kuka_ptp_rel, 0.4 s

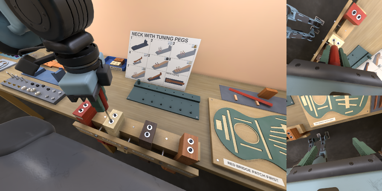R joints 40 114 23 126 131 -102 43, 291 -365 302, 0 0 -100, 0 -100 0, 110. L joints 146 52 -89 135 120 -95 16, 316 198 217, 0 1 -100, 93 37 0, 26. Torso joints 404. Base. Head 20 48. Camera 188 27 448, 63 23 -74, 34 -94 0

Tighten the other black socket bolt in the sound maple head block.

L: PTP_REL {A1 6.69, A2 -0.69, A3 -7.07, A4 0.00, A5 1.52, A6 3.74, A7 44.77}
L: GRIP(0.2)
